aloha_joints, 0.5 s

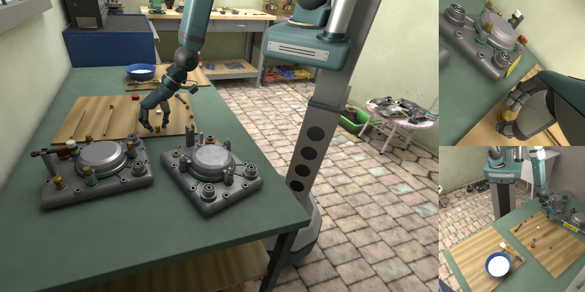R joints -55 59 106 -22 0, 363 461 834, 0 0 -100, 57 82 0, 27, tips 16 26 125, 24 68 126, 7 68 125. Torso joints 747. Base. Camera -133 946 1251, 38 -71 -59, -86 -50 6
[-0.961, 1.026, 1.855, -0.391, 0.001, 0.28, 0.016, 0.026, 0.125, 0.024, 0.068, 0.126, 0.007, 0.068, 0.125, 0.747, 0.000, 0.000, 0.000]

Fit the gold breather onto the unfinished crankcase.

[-0.961, 1.026, 1.857, -0.393, 0.001, 0.17, 0.016, 0.032, 0.125, 0.024, 0.062, 0.126, 0.007, 0.063, 0.125, 0.747, 0.000, 0.000, 0.000]
